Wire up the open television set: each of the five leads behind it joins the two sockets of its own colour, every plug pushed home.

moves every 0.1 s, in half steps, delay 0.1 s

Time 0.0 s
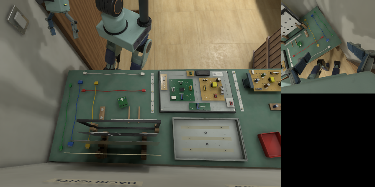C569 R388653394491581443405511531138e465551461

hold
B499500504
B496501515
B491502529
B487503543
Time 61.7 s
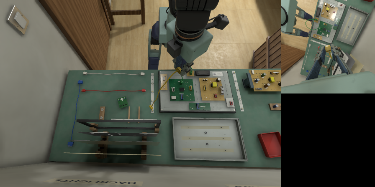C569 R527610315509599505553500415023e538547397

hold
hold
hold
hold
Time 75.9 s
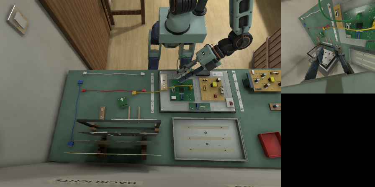C569 R535665332428565476567574497039e554549391

R432516500532480509500
R436518501532480509500e476506485
R436518501532480509500e476508479
R439520501532480509500
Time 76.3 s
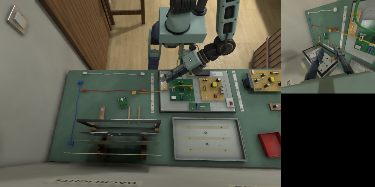C569 R520668332426565481560576525039e549550388

R442522501532480509500
R446524499532482509500
R448526500532482509500
R452526501530480507500
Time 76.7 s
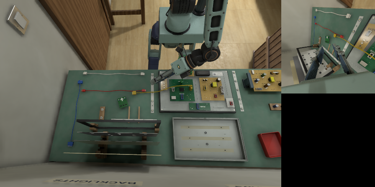C569 R508673332424564487550570551039e546553381

R455526501530480507500
R457528501532480506500
R460530498532480506500
R460530501532480506500
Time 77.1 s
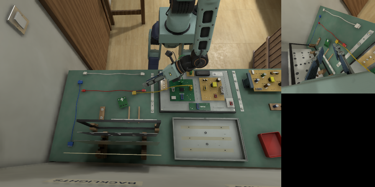C569 R498679332423563491537557573039e543557374

R465530502532480506500
R469530500531478503500
R469532500531478503500
R472534500531478503500
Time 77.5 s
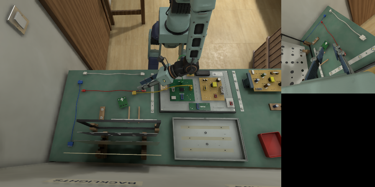C569 R490686332421561494523538590039e539562367

R474534499531478503500
R476534501531478503500
R479534500530480502500
R483538501528482500500
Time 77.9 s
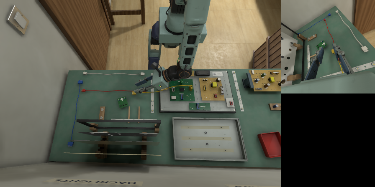C569 R484694332420560496507516599039e537568360

R486538501524484499500
R490532499514488499500
R494524500507494501500
R500514500
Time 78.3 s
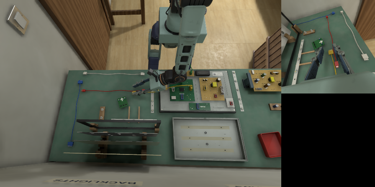C569 R481701332421561497497501600039e535574355

R501508498500498500500
hold
R499500502
hold
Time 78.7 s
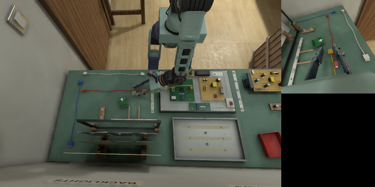C569 R481703332421561497496500600039e535575354

hold
hold
R499516502500502500494
R497530503500504503500
R497536503
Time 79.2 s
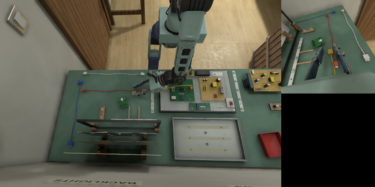C569 R481705333420560497497500600035e535578351

R499530502
R499522502
R500514500e492512494
R501506493
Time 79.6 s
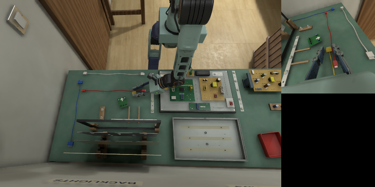C569 R481711333420559498497500600033e535583348

R499502486
R500500482
R500500482
R500502487
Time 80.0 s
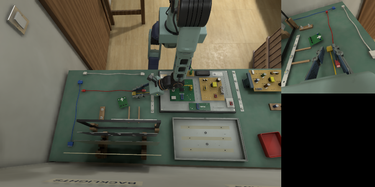C569 R481711330420560498498500600033e535583348

R501504493
R500506497
hold
R500502500
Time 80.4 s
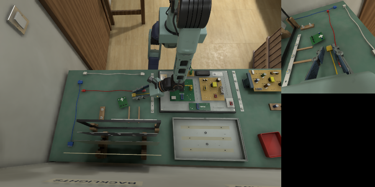C569 R481712328420560498497500600033e535584347

hold
R500502500500502500481
hold
R500502500500500500500
